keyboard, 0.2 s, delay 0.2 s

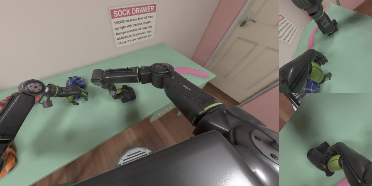R -92 497 390, 69 51 52, -40 86 -31, 7, tips 16 36 125, 22 59 126, 4 57 126, -13 54 122, -28 56 109. L -361 491 316, 0 100 1, -76 1 -65, 38, tips 15 -20 124, 21 -73 125, 4 -73 126, -12 -73 122, -28 -76 109. Base. Head -18 52. Camera 723, 0 79 61, 100 0 0

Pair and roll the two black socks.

R> r2 z17 thumb 0 -3 -1 index 0 3 -1 middle 0 2 -1 ring 0 2 0 little 1 3 0
